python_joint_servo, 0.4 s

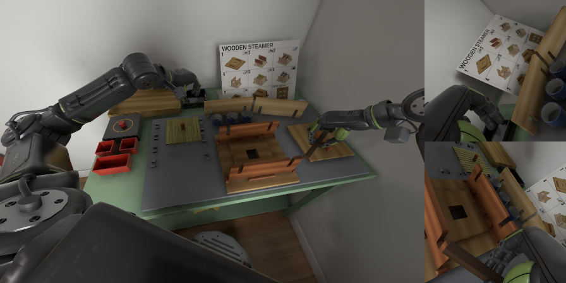R joints 56 42 -33 99 82 -90 -23, 494 -188 149, 0 -1 -100, 43 90 -1, 10, tips 15 35 124, 24 59 125, 7 59 125, -10 43 56, -22 42 51. L joints 57 66 -43 120 54 -65 28, 522 272 194, 33 4 -94, -90 32 -30, 27, tips 15 -25 124, 23 -68 125, 7 -68 125, -10 -40 66, -21 -39 59. Torso joints 377. Base. Head 20 51. Camera 94 27 520, 59 22 -77, 35 -94 0
right.servo_j([0.970, 0.728, -0.569, 1.727, 1.426, -1.573, -0.398])
right.gripper.move(0.010)
right.move_thumb(0.015, 0.035, 0.124)
right.move_index(0.024, 0.059, 0.125)
right.move_middle(0.007, 0.059, 0.125)
right.move_ring(-0.010, 0.043, 0.056)
right.move_little(-0.022, 0.042, 0.051)
left.servo_j([0.998, 1.148, -0.758, 2.091, 0.937, -1.138, 0.496])
left.gripper.move(0.027)
left.move_thumb(0.015, -0.025, 0.124)
left.move_index(0.023, -0.068, 0.125)
left.move_middle(0.007, -0.068, 0.125)
left.move_ring(-0.010, -0.040, 0.066)
left.move_little(-0.021, -0.039, 0.059)
torso.move(0.377)
base.move(0.000, 0.000, 0.000)
head.move(0.356, 0.885)

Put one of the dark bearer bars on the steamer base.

right.servo_j([1.065, 0.549, -0.652, 1.642, 1.489, -1.644, -0.554])
right.gripper.move(0.000)
right.move_thumb(0.017, 0.054, 0.116)
right.move_index(0.021, 0.050, 0.121)
right.move_middle(0.006, 0.049, 0.120)
right.move_ring(-0.010, 0.042, 0.057)
left.servo_j([0.998, 1.149, -0.757, 2.092, 0.937, -1.137, 0.496])
left.move_thumb(0.014, -0.026, 0.124)
left.move_middle(0.006, -0.067, 0.125)
